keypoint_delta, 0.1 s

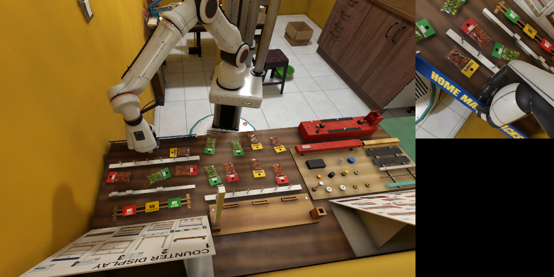R -244 688 524, -7 80 60, 17 60 -78, 1, tips 22 51 176, 33 74 177, 9 72 178, -15 61 79, -31 60 72. Base. Camera 743, 1 79 61, 100 -1 0

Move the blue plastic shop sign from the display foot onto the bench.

R500506500501503497499497504t501511496i499494498m499492496r500500500l501500500
